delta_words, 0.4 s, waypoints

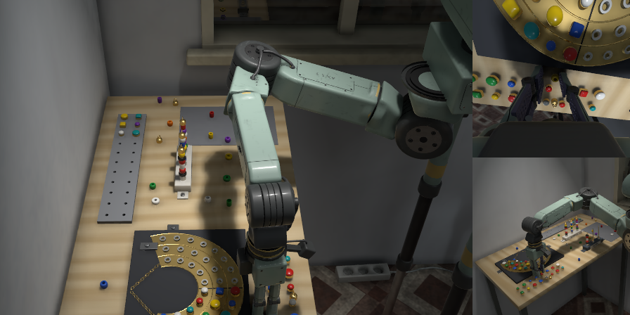R 63 911 664, 0 100 0, -19 0 98, 29. Camera 1731, 1 65 76, 100 -2 0

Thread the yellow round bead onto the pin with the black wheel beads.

R near 4 close 7
